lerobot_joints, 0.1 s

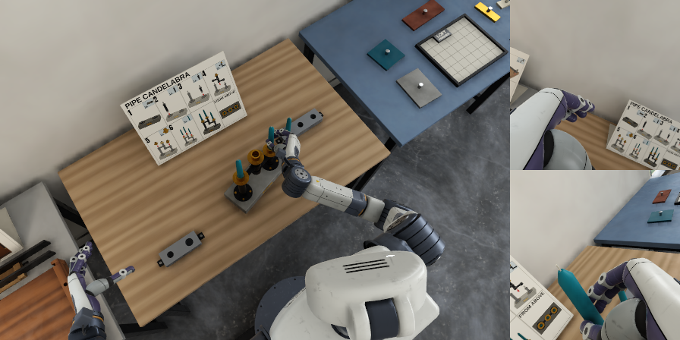R joints 8 25 -30 114 -31 -77 133, 572 -234 261, 81 20 -55, 24 -97 0, 14, tips 15 32 124, 24 60 125, 6 62 125, -10 42 56, -22 42 51. L joints -1 49 38 130 76 -76 66, 459 342 531, 39 -76 -52, -89 -45 0, 96, tips 15 12 123, 21 -106 124, 4 -106 125, -13 -107 122, -28 -104 102. Torso joints 910. Base. Camera 147 131 1435, 29 -20 -93, -60 -80 -2
{"right_j1.pos": 7.8, "right_j2.pos": 25.0, "right_j3.pos": -30.4, "right_j4.pos": 114.2, "right_j5.pos": -30.8, "right_j6.pos": -76.9, "right_j7.pos": 132.5, "right_grip.pos": 14, "right_thumb_x.pos": 14.9, "right_thumb_y.pos": 32.3, "right_thumb_z.pos": 123.8, "right_index_x.pos": 24.2, "right_index_y.pos": 60.3, "right_index_z.pos": 125.3, "right_middle_x.pos": 6.4, "right_middle_y.pos": 61.7, "right_middle_z.pos": 125.0, "right_ring_x.pos": -10.1, "right_ring_y.pos": 42.2, "right_ring_z.pos": 56.1, "right_little_x.pos": -21.9, "right_little_y.pos": 42.0, "right_little_z.pos": 50.8, "left_j1.pos": -0.6, "left_j2.pos": 48.9, "left_j3.pos": 38.5, "left_j4.pos": 130.4, "left_j5.pos": 76.2, "left_j6.pos": -75.8, "left_j7.pos": 66.4, "left_grip.pos": 100, "left_thumb_x.pos": 15.0, "left_thumb_y.pos": 12.0, "left_thumb_z.pos": 123.1, "left_index_x.pos": 21.1, "left_index_y.pos": -105.7, "left_index_z.pos": 124.2, "left_middle_x.pos": 4.0, "left_middle_y.pos": -106.2, "left_middle_z.pos": 125.3, "left_ring_x.pos": -12.6, "left_ring_y.pos": -106.9, "left_ring_z.pos": 121.5, "left_little_x.pos": -28.1, "left_little_y.pos": -104.4, "left_little_z.pos": 102.2, "t1.pos": 910.1, "forward.pos": 0.0, "left.pos": 0.0, "turn_left.pos": 0.0}

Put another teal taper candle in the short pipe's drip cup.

{"right_j1.pos": 7.3, "right_j2.pos": 24.9, "right_j3.pos": -30.5, "right_j4.pos": 113.8, "right_j5.pos": -31.3, "right_j6.pos": -76.3, "right_j7.pos": 133.1, "right_grip.pos": 0, "right_thumb_x.pos": 15.3, "right_thumb_y.pos": 42.3, "right_thumb_z.pos": 120.8, "right_index_x.pos": 22.5, "right_index_y.pos": 55.1, "right_index_z.pos": 123.2, "right_middle_x.pos": 5.8, "right_middle_y.pos": 57.0, "right_middle_z.pos": 123.0, "right_ring_x.pos": -10.2, "right_ring_y.pos": 42.4, "right_ring_z.pos": 56.0, "right_little_x.pos": -21.4, "right_little_y.pos": 41.6, "right_little_z.pos": 51.1, "left_j1.pos": -0.6, "left_j2.pos": 48.9, "left_j3.pos": 38.5, "left_j4.pos": 130.5, "left_j5.pos": 76.1, "left_j6.pos": -75.8, "left_j7.pos": 66.4, "left_grip.pos": 100, "left_thumb_x.pos": 15.0, "left_thumb_y.pos": 12.0, "left_thumb_z.pos": 123.1, "left_index_x.pos": 21.1, "left_index_y.pos": -105.6, "left_index_z.pos": 124.2, "left_middle_x.pos": 4.0, "left_middle_y.pos": -106.2, "left_middle_z.pos": 125.3, "left_ring_x.pos": -12.6, "left_ring_y.pos": -106.9, "left_ring_z.pos": 121.5, "left_little_x.pos": -28.2, "left_little_y.pos": -104.4, "left_little_z.pos": 102.2, "t1.pos": 910.1, "forward.pos": 0.0, "left.pos": 0.2, "turn_left.pos": 0.0}
